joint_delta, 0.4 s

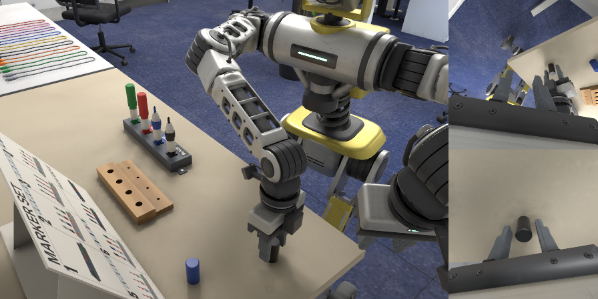R joints 98 -17 -115 60 -69 71 -17, 428 140 33, 0 0 -100, -100 1 0, 42. L joints 111 51 -104 71 -59 109 58, 453 322 210, -31 -22 -92, 58 -82 0, 35. Torso joints 342. Base. Camera 854 387 601, -62 -54 -57, -66 75 1

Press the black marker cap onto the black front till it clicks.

R501500501500501501500475 B500500500
